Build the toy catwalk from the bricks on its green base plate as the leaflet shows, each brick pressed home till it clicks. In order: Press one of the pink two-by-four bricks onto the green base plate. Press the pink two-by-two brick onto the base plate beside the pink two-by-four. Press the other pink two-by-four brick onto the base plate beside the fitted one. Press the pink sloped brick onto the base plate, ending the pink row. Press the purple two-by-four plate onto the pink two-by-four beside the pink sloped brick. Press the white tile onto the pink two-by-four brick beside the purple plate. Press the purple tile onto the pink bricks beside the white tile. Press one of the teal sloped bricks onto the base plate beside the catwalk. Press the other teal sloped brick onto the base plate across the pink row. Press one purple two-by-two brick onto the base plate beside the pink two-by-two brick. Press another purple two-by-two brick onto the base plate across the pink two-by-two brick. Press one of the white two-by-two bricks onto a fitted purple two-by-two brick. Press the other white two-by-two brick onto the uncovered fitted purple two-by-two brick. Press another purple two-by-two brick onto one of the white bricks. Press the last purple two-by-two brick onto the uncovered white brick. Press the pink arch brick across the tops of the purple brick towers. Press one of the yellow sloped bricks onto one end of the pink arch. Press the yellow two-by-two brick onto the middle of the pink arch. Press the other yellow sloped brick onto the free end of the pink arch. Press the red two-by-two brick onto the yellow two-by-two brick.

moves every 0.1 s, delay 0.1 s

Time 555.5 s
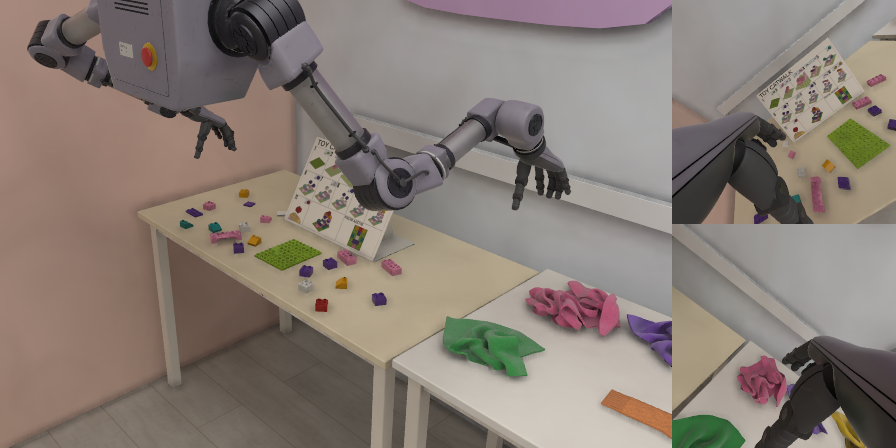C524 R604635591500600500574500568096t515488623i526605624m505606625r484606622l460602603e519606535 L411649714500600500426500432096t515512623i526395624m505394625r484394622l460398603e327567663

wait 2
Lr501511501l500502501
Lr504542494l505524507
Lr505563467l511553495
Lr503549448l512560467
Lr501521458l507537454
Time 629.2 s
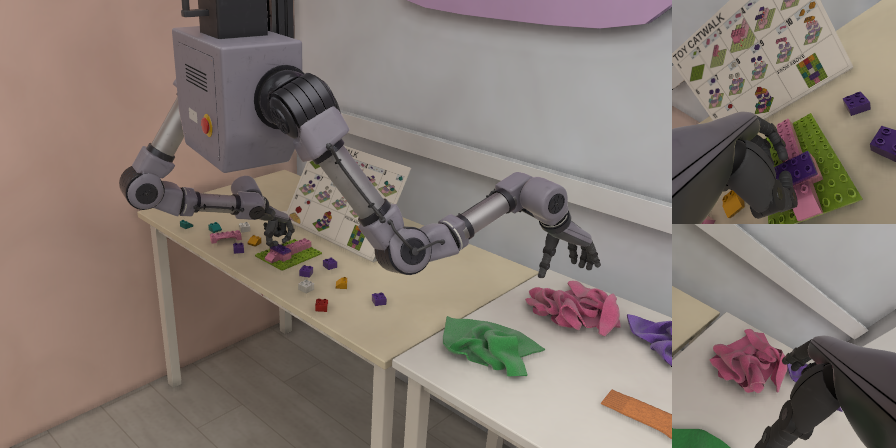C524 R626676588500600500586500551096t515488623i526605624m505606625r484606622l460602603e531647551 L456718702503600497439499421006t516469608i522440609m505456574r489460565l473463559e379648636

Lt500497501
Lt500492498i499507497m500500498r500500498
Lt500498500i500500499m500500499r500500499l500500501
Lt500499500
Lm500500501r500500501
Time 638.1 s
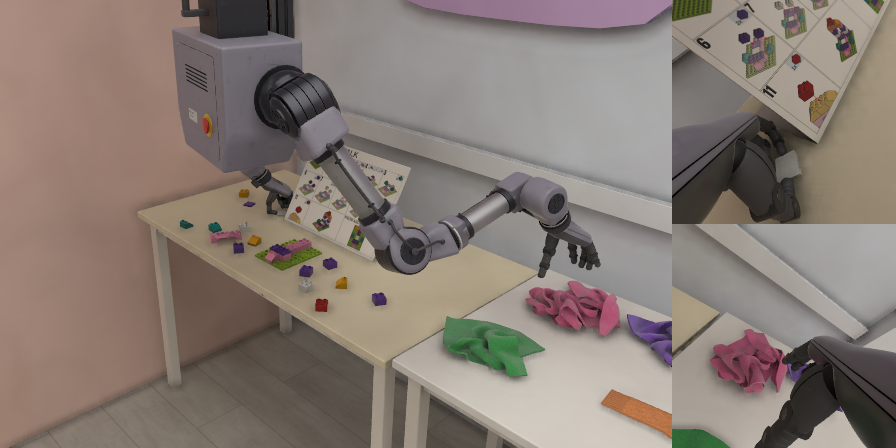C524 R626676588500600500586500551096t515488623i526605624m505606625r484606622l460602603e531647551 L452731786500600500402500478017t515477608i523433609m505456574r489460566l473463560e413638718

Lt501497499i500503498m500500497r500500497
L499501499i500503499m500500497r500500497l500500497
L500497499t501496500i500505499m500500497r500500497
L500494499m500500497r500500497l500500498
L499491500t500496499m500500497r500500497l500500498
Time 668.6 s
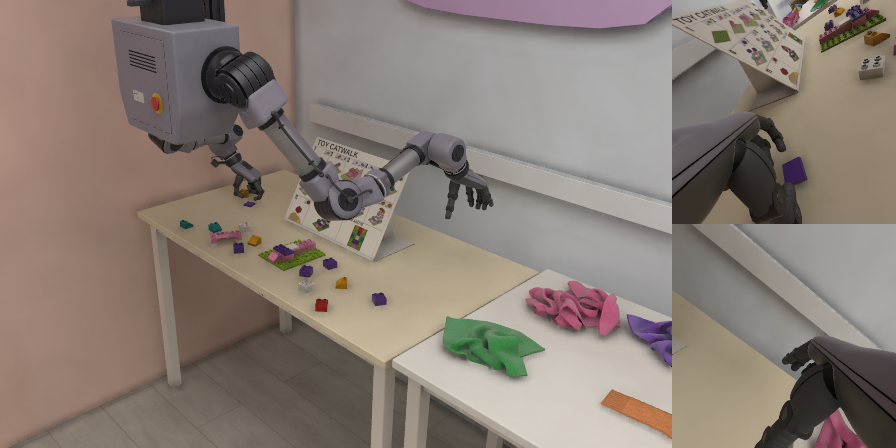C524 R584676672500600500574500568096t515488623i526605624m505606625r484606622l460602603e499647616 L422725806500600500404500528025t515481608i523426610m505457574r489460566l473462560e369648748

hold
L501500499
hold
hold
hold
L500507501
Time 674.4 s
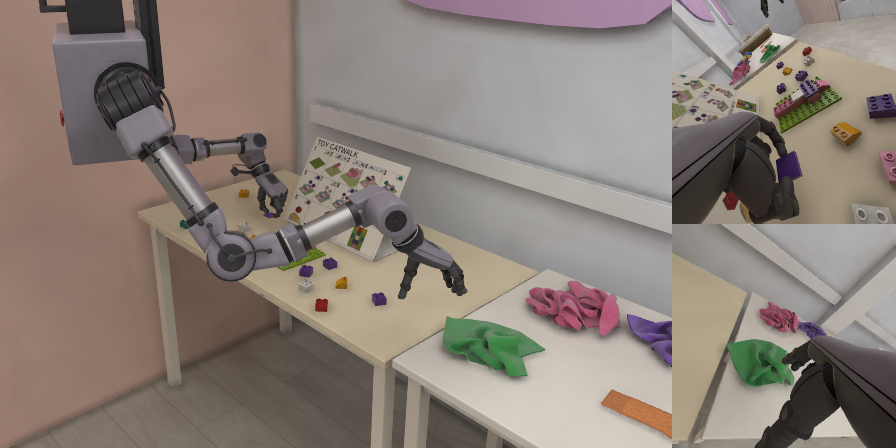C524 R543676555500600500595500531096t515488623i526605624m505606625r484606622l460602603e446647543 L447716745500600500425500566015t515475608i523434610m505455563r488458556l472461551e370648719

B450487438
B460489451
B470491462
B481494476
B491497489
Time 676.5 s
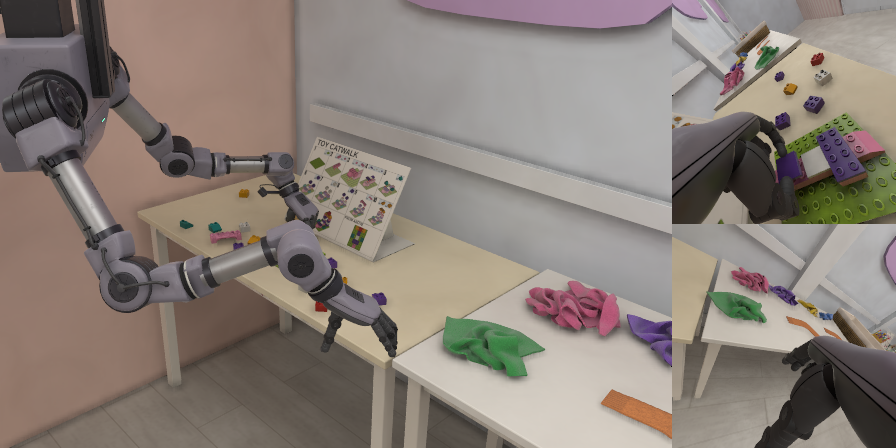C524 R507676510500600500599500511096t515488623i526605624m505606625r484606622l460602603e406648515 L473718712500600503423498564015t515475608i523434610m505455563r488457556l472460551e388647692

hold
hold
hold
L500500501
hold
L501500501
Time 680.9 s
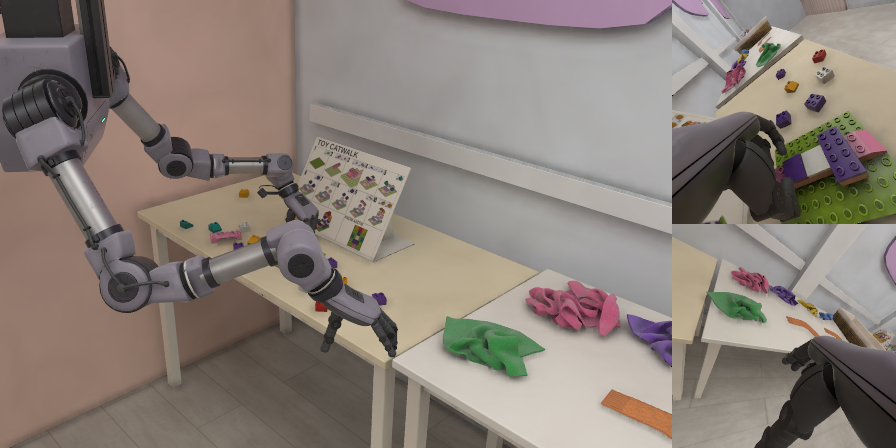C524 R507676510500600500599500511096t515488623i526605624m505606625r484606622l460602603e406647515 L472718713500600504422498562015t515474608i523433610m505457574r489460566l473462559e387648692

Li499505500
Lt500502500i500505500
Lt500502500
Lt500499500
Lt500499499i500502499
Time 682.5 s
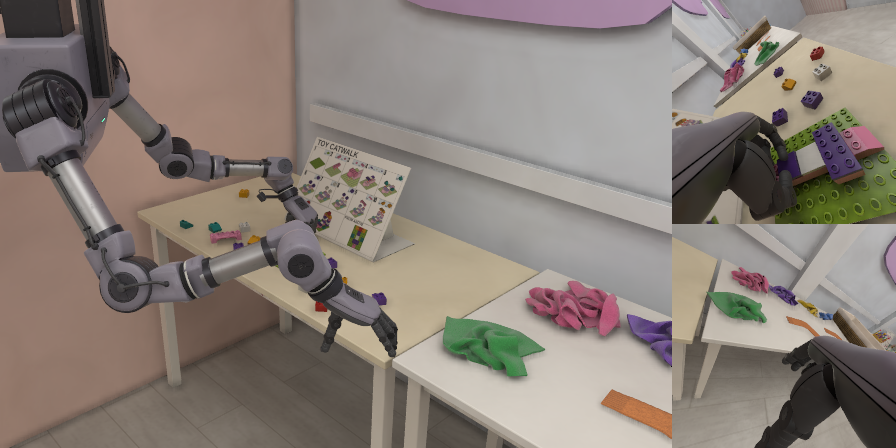C524 R507676510500600500599500511096t515488623i526605624m505606625r484606622l460602603e406647515 L472722712500600504422498562004t516467609i522440609m505456574r489460566l473462559e387648691

L496511499
L495513499t499501501
L494514498i500499502
L494514498
Lt500499501i500499502
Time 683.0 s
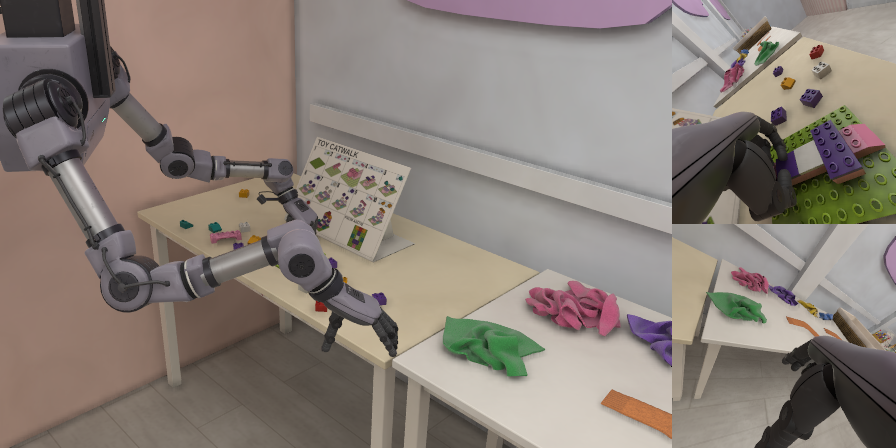C524 R508676510500600500599500511096t515488623i526605624m505606625r484606622l460602603e406647515 L472723712501600504422499562004t516467607i522441607m505456574r489460566l473462559e388647691

Lt500496500i500502501m500500497r500500498l500500498
Lt501493499i500505500r500500497
L493512499t501492498i500506499l500500498
L496506500t500497500i500501501r500500499
L500499500t499505503i500494504m500500502r500500502l500500501
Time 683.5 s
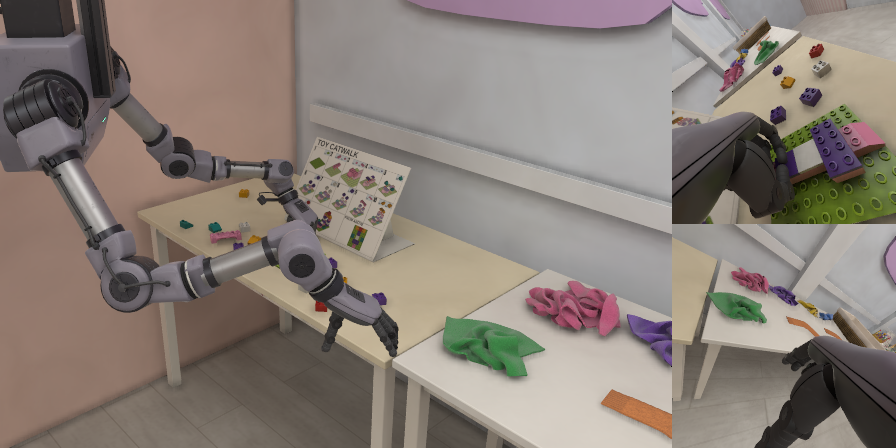C524 R508676510500600500599500511096t515488623i526605624m505606625r484606622l460602603e406648515 L472724713501600504422498562000t516461603i522447604m505456572r489460563l473462557e388647691

L502494499t499511505i501489506m500500503r500500503l500500502
L502489500t499511504i501489505l500500502
L501480501t500506502
L500472501i500498500
L499471500
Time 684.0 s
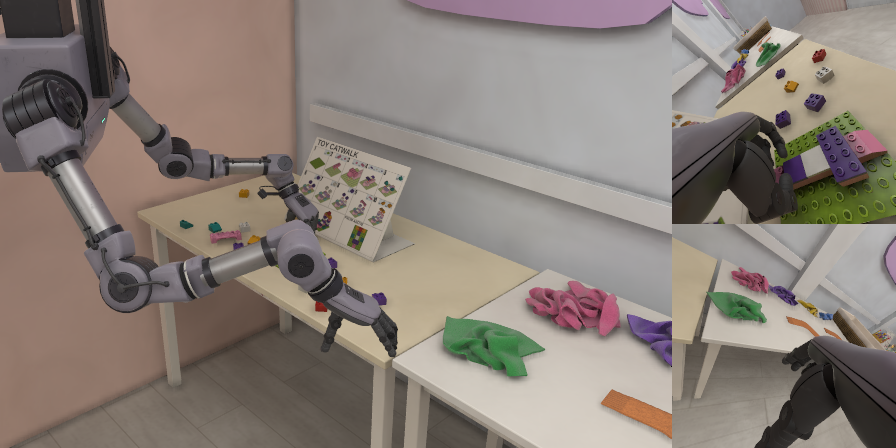C524 R507676510500600500599500511096t515488623i526605624m505606625r484606622l460602603e406648515 L472717713500600504422498562011t515471608i523435610m505456574r489460566l473462559e387648692

L500474500i500501500
L500485500
hold
hold
L500500500
hold
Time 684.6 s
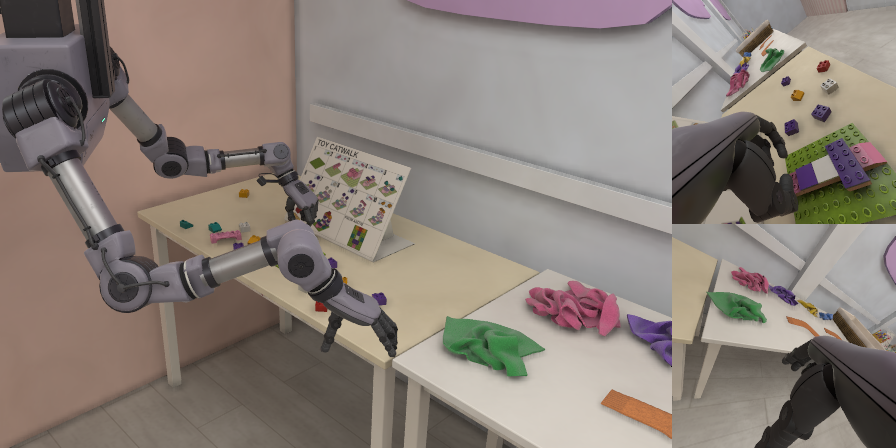C524 R507676510500600500599500511096t515488623i526605624m505606625r484606622l460602603e406647515 L472709712500600504422498562011t515472609i522436610m505456574r489460566l473462559e383648694

Lt500502504i500496506
Lt499513512i501483514
Lt500525516i503469515
Lt500535509i503470508
Li502478500
hold
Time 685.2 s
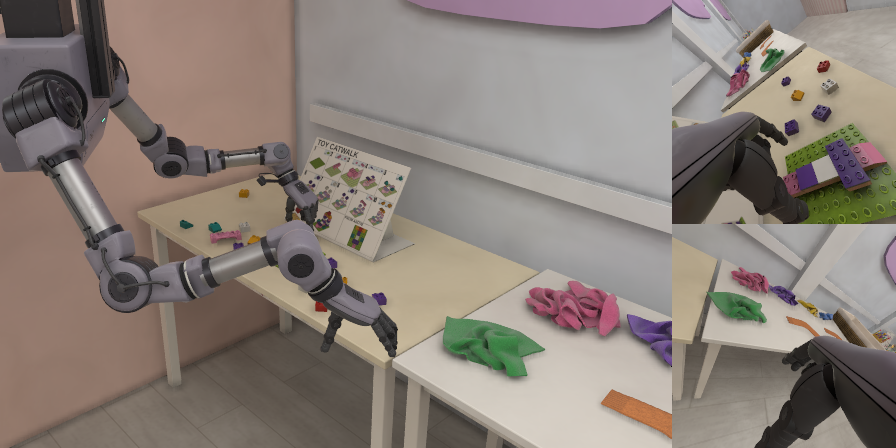C524 R507676510500600500599500511096t515488623i526605624m505606625r484606622l460602603e406647515 L472709713500600504422498562059t515503625i525401626m505456574r489460566l473462559e383648694

Lt500506499
hold
hold
L487500506t500493502i500502501
L472501513t500490501i499505501
L456503521t500489501i499509501
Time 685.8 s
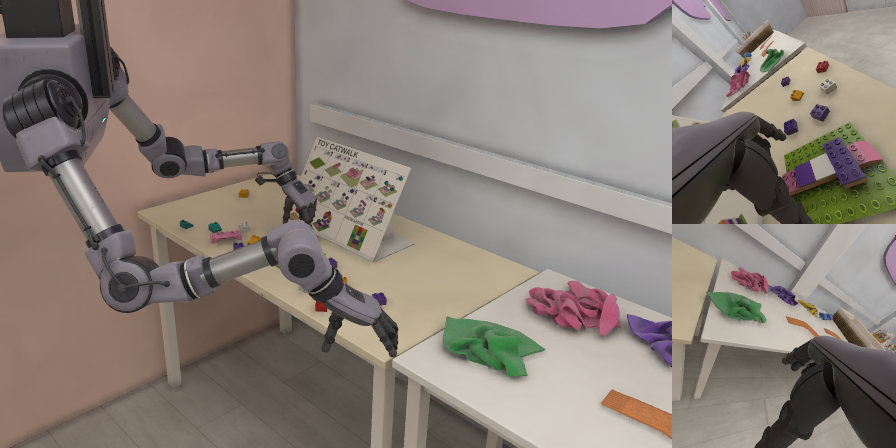C524 R508676510500600500599500511096t515488623i526605624m505606625r484606622l460602603e406647515 L469709714500600504422498562067t515509624i526397625m505456574r489460566l473462559e381648695

L450503524t500491500i499509500
L448502525t500491500i499507499
L448502525t500490500i499507499
L448503525t500489500i499508500
L448504525499499500500t500496500i499510500
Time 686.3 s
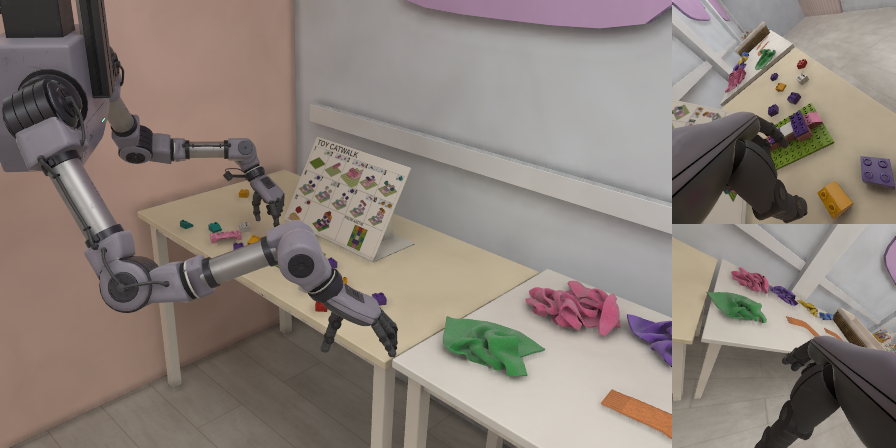C524 R507676510500600500599500511096t515488623i526605624m505606625r484606622l460602603e406647515 L443710727500600505422497562044t515492625i524411626m505456574r489460566l473462559e355644710

L447504526499498500500t500497500i500505500
L447503525499497500500t500498500i500504500
L448503525498497500500i500504500
L448504525498497500500t500498500
L448505526498497500500t500502500i500501500
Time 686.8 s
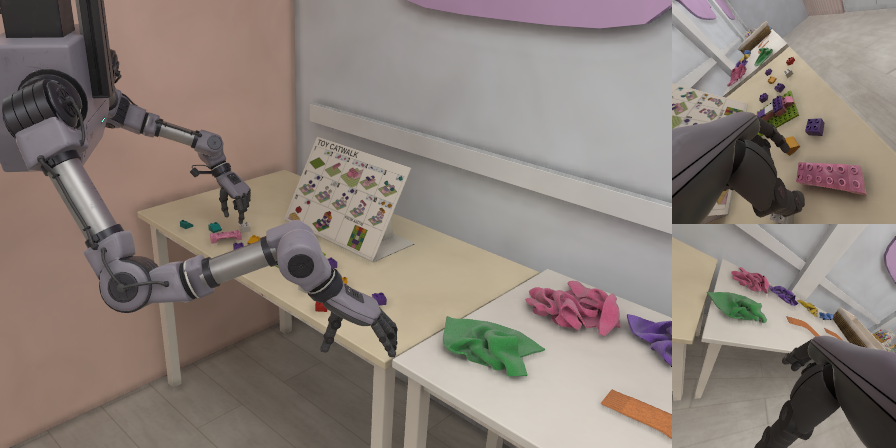C524 R507676510500600500599500511096t515488623i526605624m505606625r484606622l460602603e406647515 L416712740501600503419499559034t515487625i523421626m505456574r489460566l473462559e335623727

L448505525498497500500t500494499i499508499m500500499r500500499
L447505525498497500500t499500500i500501500m500500499r500501500
L448506525499497501500t500497500i500502500r500501500
L452507522499497501500t500501500i500497500m500500501r500500501
L457507519498497500500i500498500m500500501r500499500
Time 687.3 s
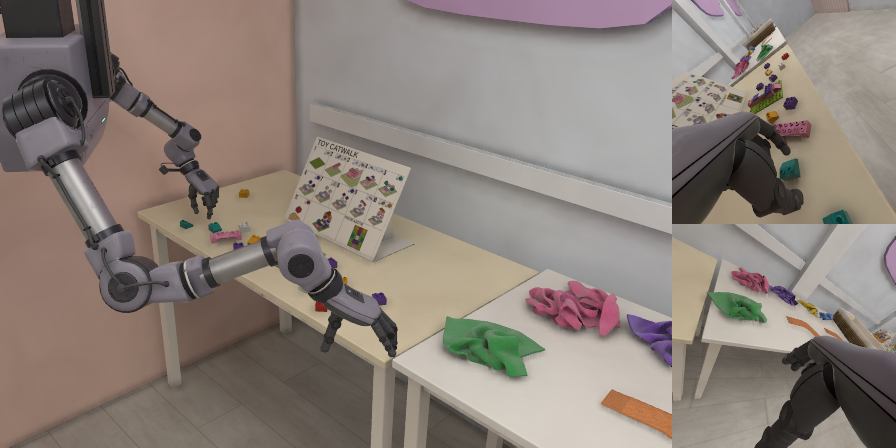C524 R507676510500600500599500511096t515488623i526605624m505606625r484606622l460602603e406647515 L389715753500600502416499555030t515485624i523424626m505456574r489461566l473462559e331605735

L467508515
L477509511
L488507505
hold
hold
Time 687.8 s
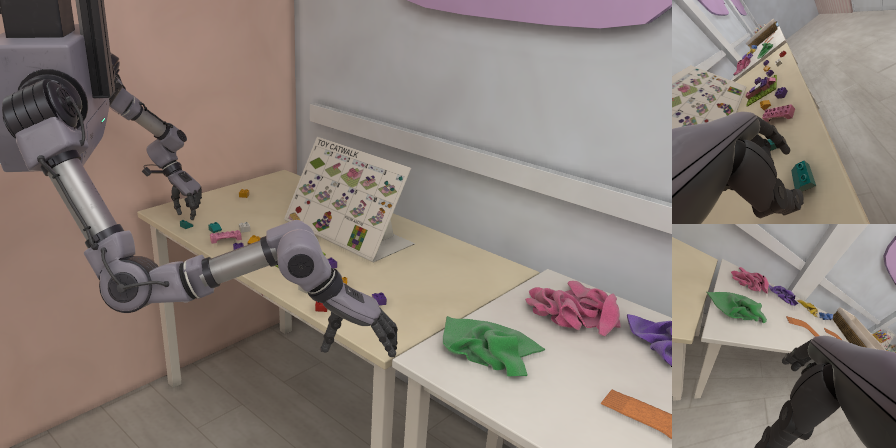C524 R507676510500600500599500511096t515488623i526605624m505606625r484606622l460602603e406647515 L376718759501600500415501553031t515485624i523422626m505456574r489460566l473462559e329608733

hold
L500507501500499501500t500496500i500503500
L500514501t500495500i499505500
L500516499t500495500
L500512499501500500500t500496500i500505500
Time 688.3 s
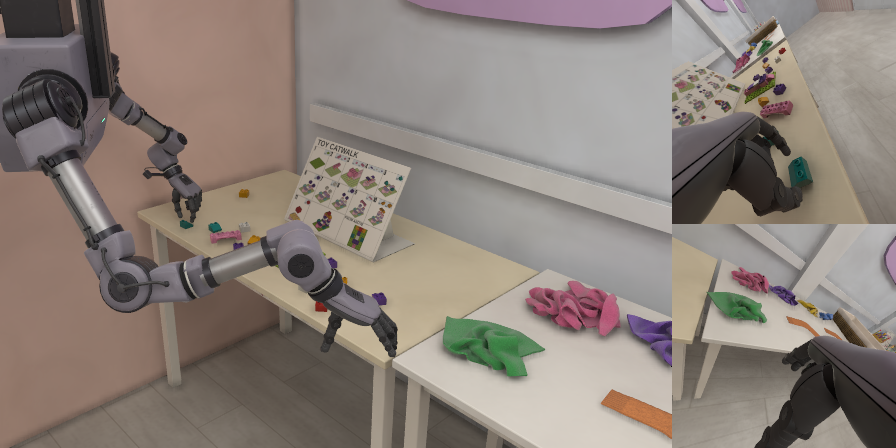C524 R507676510500600500599500511096t515488623i526605624m505606625r484606622l460602603e406648515 L376722759500600499415500552025t515482624i523426626m505456574r489460566l473462559e329612731

L500506500t500496500i500505500
L500502501t500496500i500505500
Lt500496500i500505500
Lt500496500i500505500
Lt500500499i500501500
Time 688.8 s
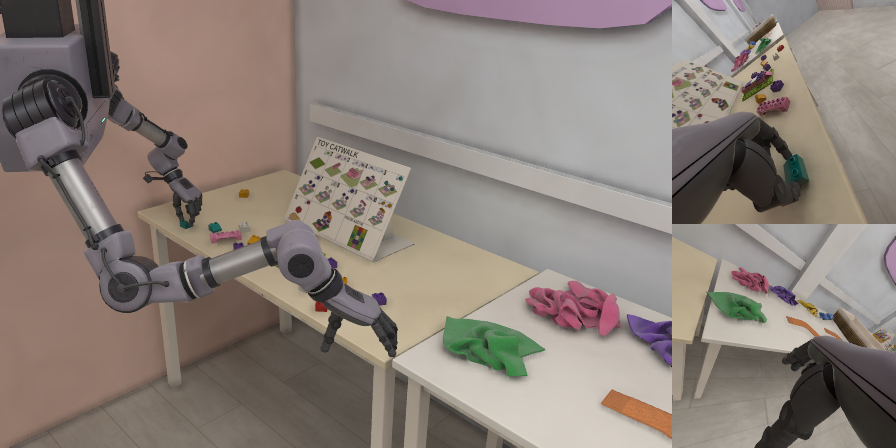C524 R507676510500600500599500511096t515488623i526605624m505606625r484606622l460602603e406647515 L376724759500600500415500552017t515477624i522433626m505456575r489460566l473462559e329616729

Lt501487497i499513496m500500498r500500499l500500499
Lt503473492i498525490m500500497r500500497l500500497
Lt504465487i497533484m500500497
L501499501m500500497r500500497l500500498
L507494509500498500500t507465486i497534483m500500497r500500497l500500498
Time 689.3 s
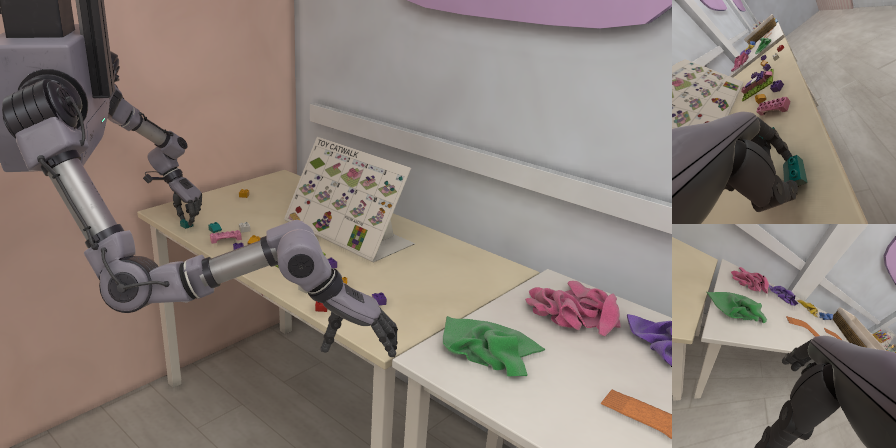C524 R507676510500600500599500511096t515488623i526605624m505606625r484606622l460602603e406647515 L376724759500600501415500552013t512474624i522435625m505456571r489460563l473462557e329616729

L516488517500495500500m500500497l500500498
L529484523500490500500m500500497r500500497l500500498
L541482523500486500500
L548480516500484500500t510466487m500500497r500499497l500499498
L552478507500483500500
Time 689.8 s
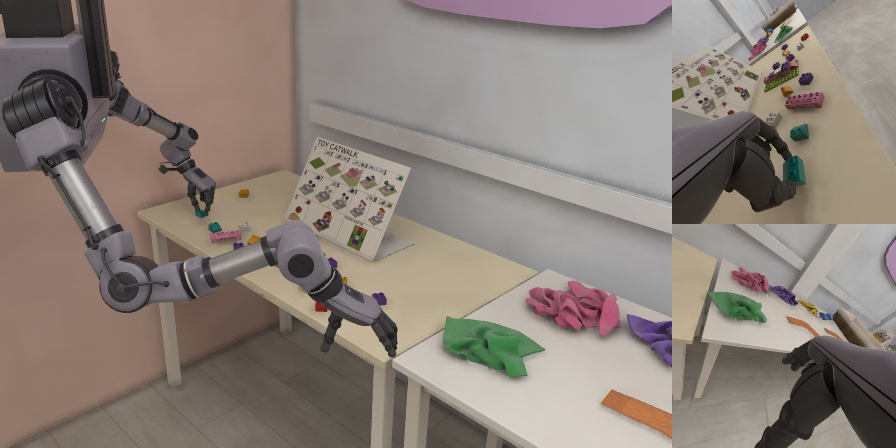C524 R507676510500600500599500511096t515488623i526605624m505606625r484606622l460602603e406647515 L389717769500600500407500538012t511473624i522435625m505456567r489460559l473462554e334615731

L553477498500483500500t510466486m500500497r500499498l500499498
L552478491500483500500
L551479484500484499500
L551480479501484499500i497535483m500499499r500499499l500499499
L551481475501484499500
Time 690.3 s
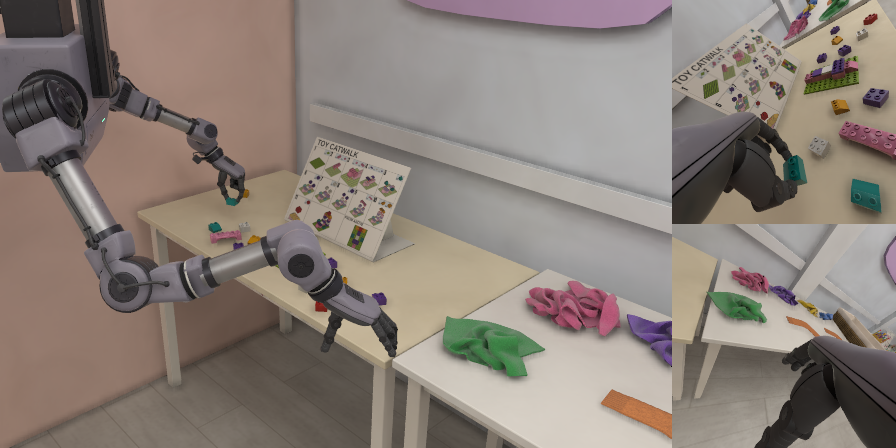C524 R507676510500600500599500511096t515488623i526605624m505606625r484606622l460602603e406647515 L416706765499600499400499509013t513473624i522435625m505456564r488458557l473461552e336612733

L551482472500483499500
L548484470500483499500
L548485467501483499500
L546488465501483499500
L546490463501483499500
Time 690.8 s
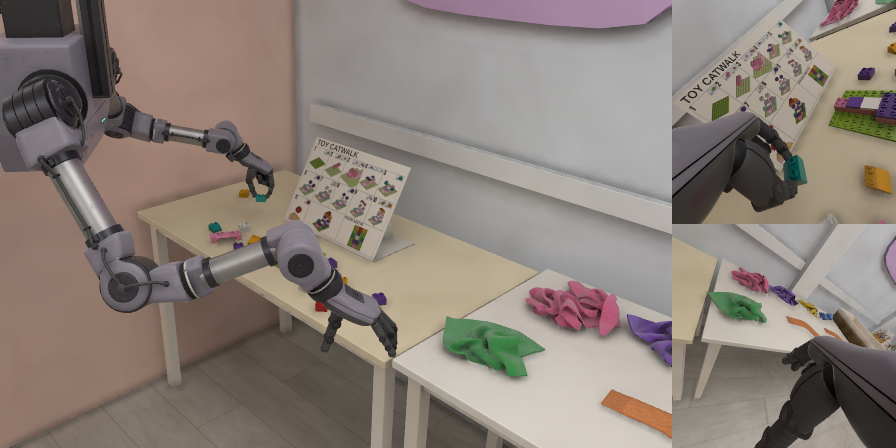C524 R507676510500600500599500511096t515488623i526605624m505606625r484606622l460602603e406648515 L441697750500600499402500479013t513473624i522435625m505455563r488457556l472460551e340630723

L544493462500483499500
L542496460500484500500t510465486i497535482l500499500
L539501457501484500500
L537506454501483500500
L533513453500483500500
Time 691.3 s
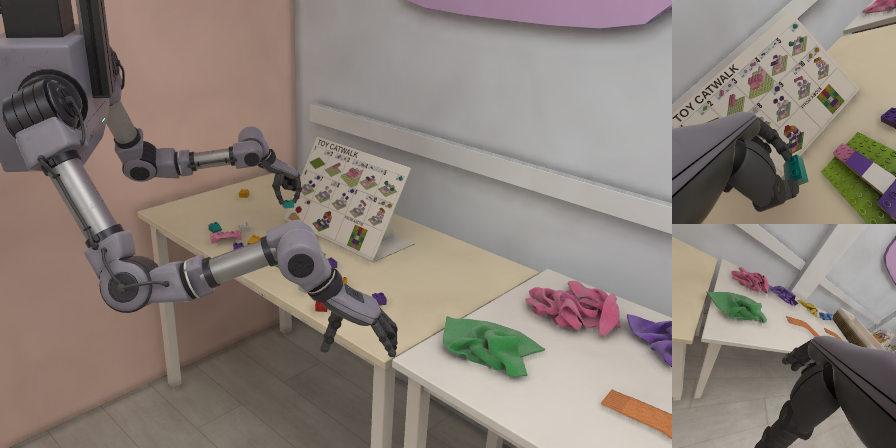C524 R507676510500600500599500511096t515488623i526605624m505606625r484606622l460602603e406648515 L463694730501600499413501451014t515474624i522435625m505455563r488457556l472459551e361652698

L529520453500484501500
L521528454501484501500
L514535456501484500500
L506539463501486500500
L500539471500488500500
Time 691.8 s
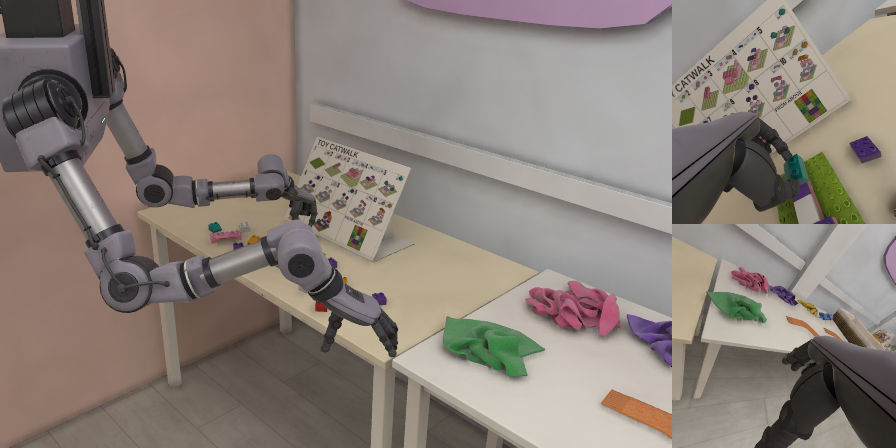C524 R507676510500600500599500511096t515488623i526605624m505606625r484606622l460602603e406648515 L475707706501600500431500428014t516474624i522435625m505455563r488457556l472459551e378659667

L496533480500493500500
L495526486500497500500
L496515493
L499506498
hold
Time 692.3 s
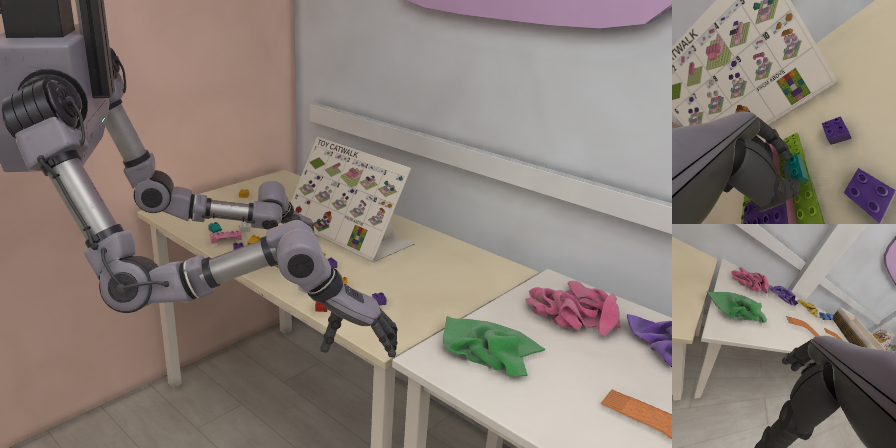C524 R507676510500600500599500511096t515488623i526605624m505606625r484606622l460602603e406647515 L473720698501600500438500422014t516474624i522435625m505455563r488457556l472459551e379659658

hold
L498502500
L497504499500501500500
L498504499
L499503500500501500500
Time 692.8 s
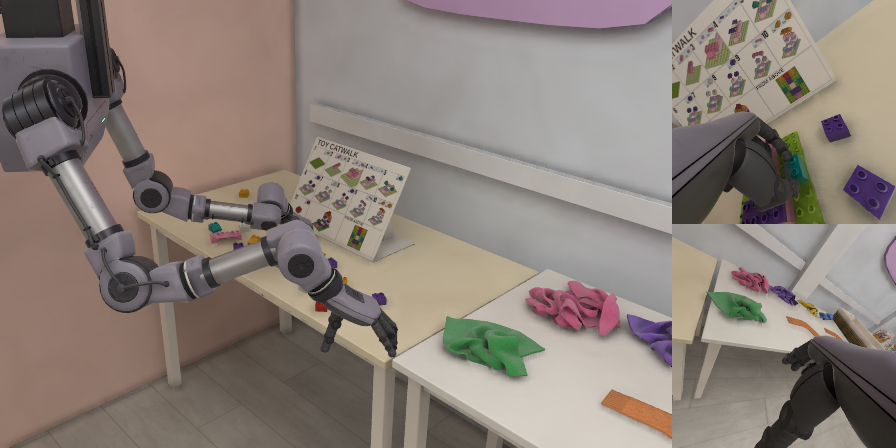C524 R507676510500600500599500511096t515488623i526605624m505606625r484606622l460602603e406647515 L473721698501600500437500422014t516474624i522435625m505455563r488457556l472459551e379659658

L499502501t505465485
L498502502
L499501500
L500501498
L502501498
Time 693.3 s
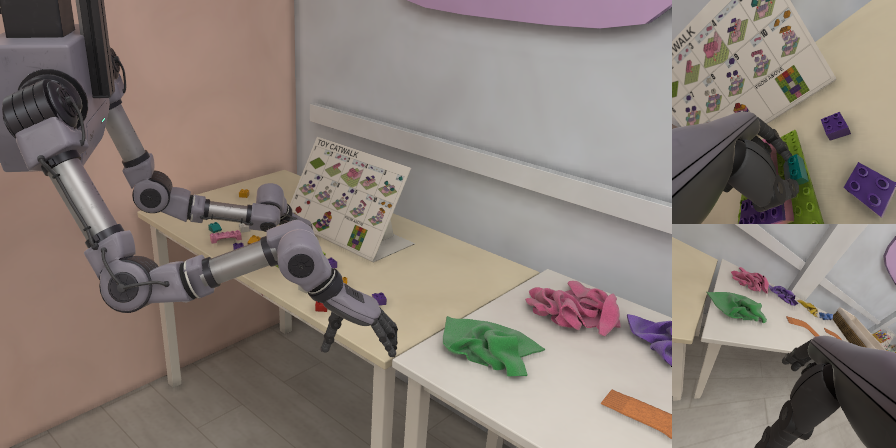C524 R507676510500600500599500511096t515488623i526605624m505606625r484606622l460602603e406647515 L472722698501600500437500423014t514474624i522435625m505455563r488457556l472459551e378660659

L502501500
L501501501
L499502500
L497505500
L496507499t508465486
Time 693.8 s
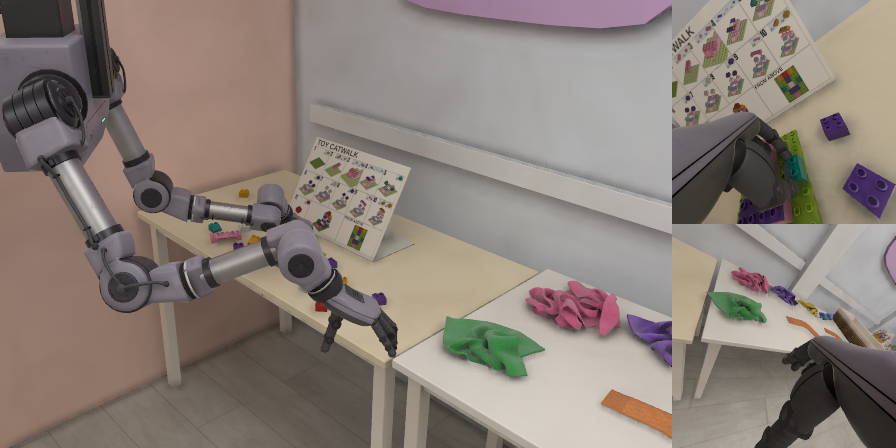C524 R507676510500600500599500511096t515488623i526605624m505606625r484606622l460602603e406647515 L473722698501600500437500423014t514474624i522435625m505455563r488457556l472459551e379659658

L495510498
L494511498
L494510498
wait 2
L496507499t503482495i498519493
L498504499t500501500i500501500
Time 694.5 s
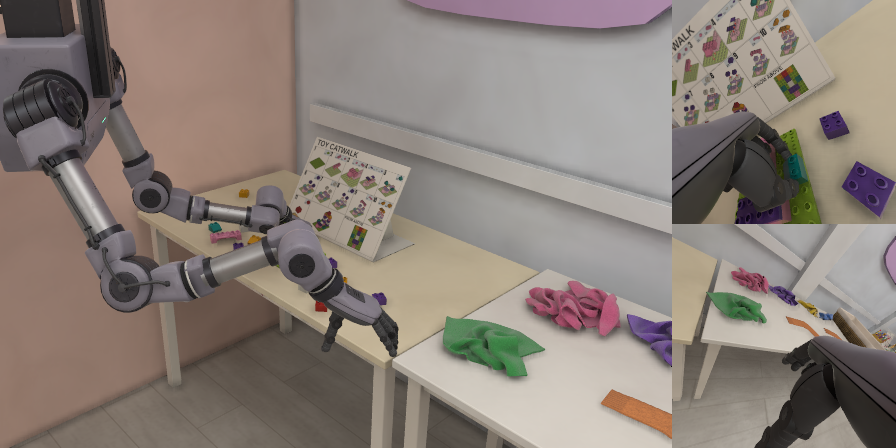C524 R508676510500600500599500511096t515488623i526605624m505606625r484606622l460602603e406647515 L473723698502600500437501423014t515474624i522435625m505455563r488457556l472459551e378660658

L499502499i500499500
L499501500
L500500500t501500500i500500499
L500496500t500501500
L499485501t500505500i500496500m500500501
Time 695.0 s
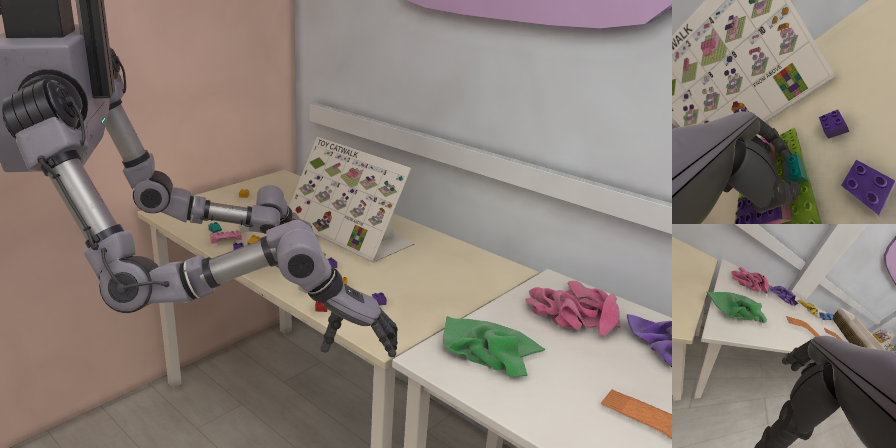C524 R507676510500600500599500511096t515488623i526605624m505606625r484606622l460602603e406648515 L472723698501600500437500423017t515476624i522432626m505455563r488457556l472459551e379660658

L495475502t501508500i501492500m500501505r500502505l500502504
L480476510t500509500i501489500m500500506r500501505l500501504
L464484518t500506500i500494500m500500506r500501505l500501504
L455493526t500502500m500500506r500501505l500501504
L455497530m500501505r500501505l500501504
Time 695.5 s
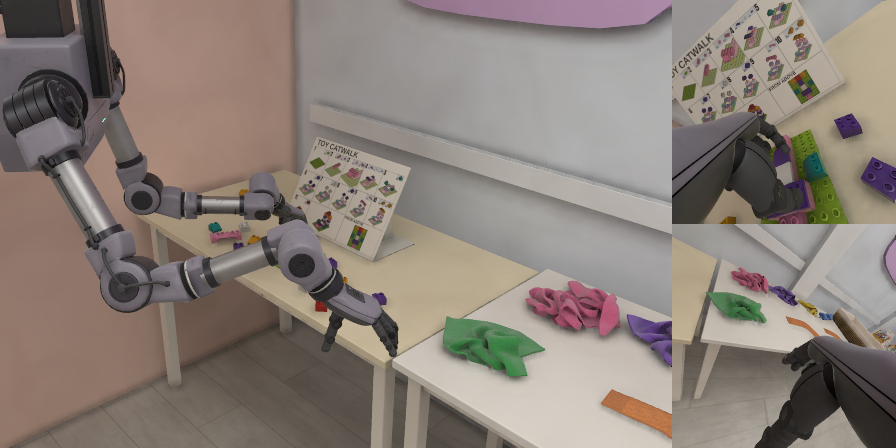C524 R508676510500600500599500511096t515488623i526605624m505606625r484606622l460602603e406647515 L465714702501600500437501423031t515485624i523422625m505456569r488459561l473461555e370662661

L456499532l500501503
L456500532
L457501532
L457502533
L458502534
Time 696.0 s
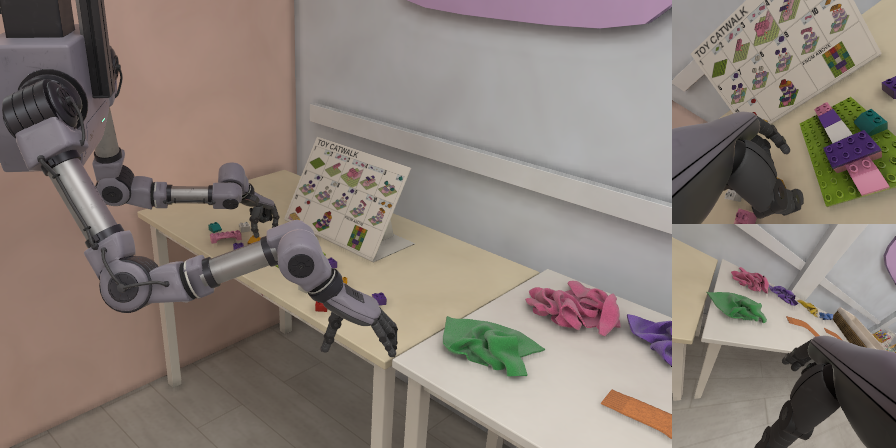C524 R507676510500600500599500511096t515488623i526605624m505606625r484606622l460602603e406647515 L442713718501600500437501423031t515485624i523422625m505457574r489460566l473462559e346661677

L457502535500499501500
L458502534
L458503534
L459503533
L459504533
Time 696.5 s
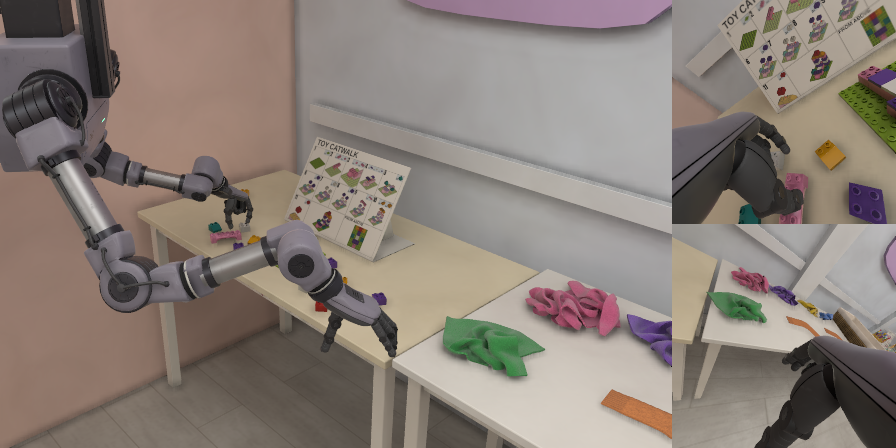C524 R507676510500600500599500511096t515488623i526605624m505606625r484606622l460602603e406647515 L420715736500600500437500422031t515485624i523422625m505457574r489460566l473462559e326647699

L462504531
L468505527
L475507521
L482507515
L490505507
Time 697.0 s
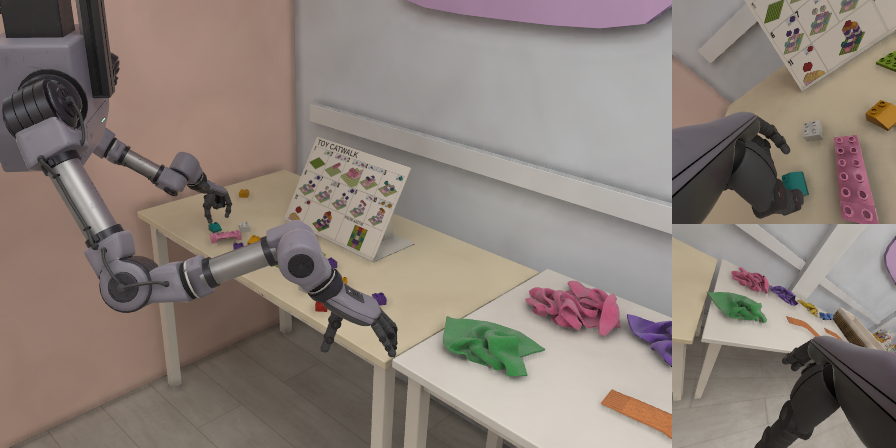C524 R507676510500600500599500511096t515488623i526605624m505606625r484606622l460602603e406647515 L402717751500600500437500422031t515485624i523422625m505457574r489460566l473462559e316631713

hold
L500500500
hold
L500501500t500498500i500501500
L500508499t500495500i500504500
L500514498i500505500
